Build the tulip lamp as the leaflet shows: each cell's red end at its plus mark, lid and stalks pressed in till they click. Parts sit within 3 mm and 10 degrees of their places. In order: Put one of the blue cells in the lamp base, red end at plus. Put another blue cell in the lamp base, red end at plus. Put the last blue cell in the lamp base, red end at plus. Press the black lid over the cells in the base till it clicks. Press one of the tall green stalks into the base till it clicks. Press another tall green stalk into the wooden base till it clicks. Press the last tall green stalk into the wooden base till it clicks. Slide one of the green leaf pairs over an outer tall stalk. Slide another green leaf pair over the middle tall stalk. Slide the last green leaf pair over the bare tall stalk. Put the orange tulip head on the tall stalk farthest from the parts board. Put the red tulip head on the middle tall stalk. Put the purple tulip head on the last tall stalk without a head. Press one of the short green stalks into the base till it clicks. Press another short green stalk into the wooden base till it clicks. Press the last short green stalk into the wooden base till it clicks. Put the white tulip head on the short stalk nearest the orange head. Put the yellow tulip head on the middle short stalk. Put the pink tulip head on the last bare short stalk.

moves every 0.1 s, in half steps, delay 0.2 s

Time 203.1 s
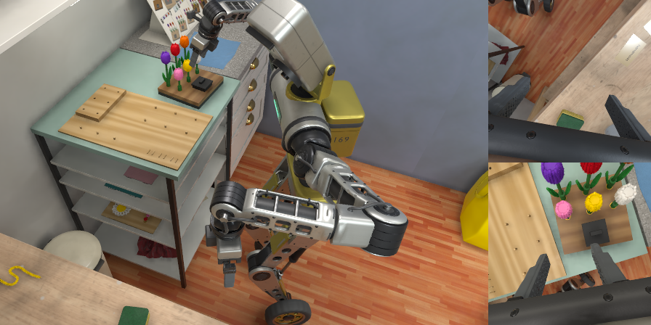C548 R466718567470594516545500589060e532690606 L501711363500600500513500401110e573664356

hold
hold
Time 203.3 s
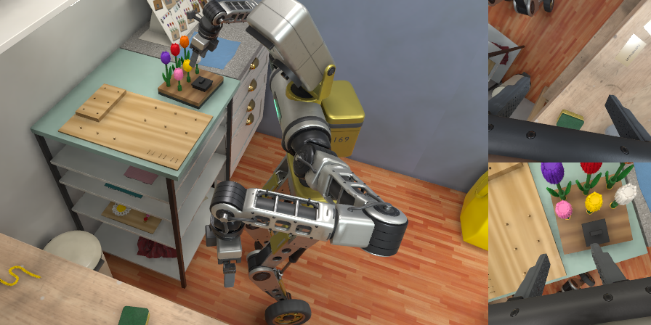C548 R466718567470594516545500589060e532690606 L501711363500600500513500401110e573664356

done
